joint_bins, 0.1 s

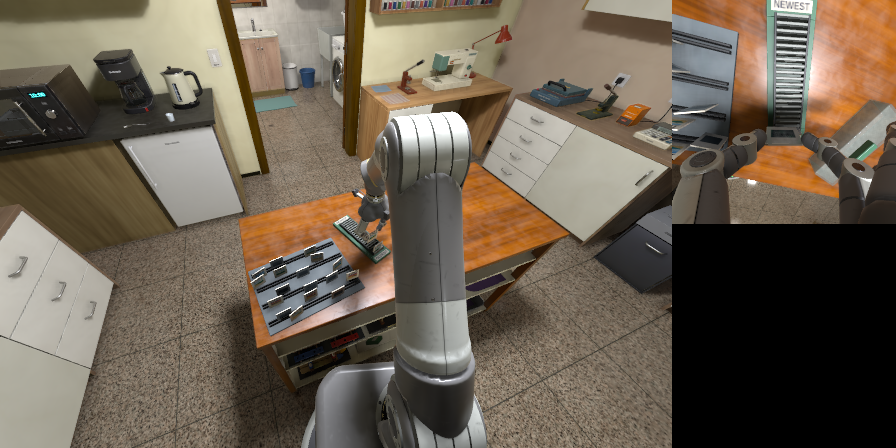R joints -5 34 -8 100 -13 50 41, 631 -29 128, 5 -7 -100, 56 -82 9, 45, tips 0 -35 175, 30 126 156, 0 33 178, -30 126 156. Torso joints 763. Camera 20 151 832, 68 -5 -73, -7 -100 0

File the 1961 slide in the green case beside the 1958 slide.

129 129 128 128 127 128 127 51 128 128 128 128 128 128 128 128 128 128 128 128 128
